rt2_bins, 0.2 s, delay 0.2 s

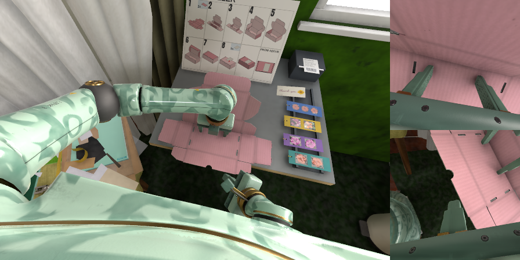R 280 -55 811, 53 40 -74, 84 -23 48, 0. L 439 21 816, 13 1 -99, 2 -100 -1, 80. Base. Camera 124 15 1374, 48 11 -87, 23 -97 0

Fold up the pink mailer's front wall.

0 127 129 127 128 127 128 255 128 128 127 128 128 128 70 128 128 128
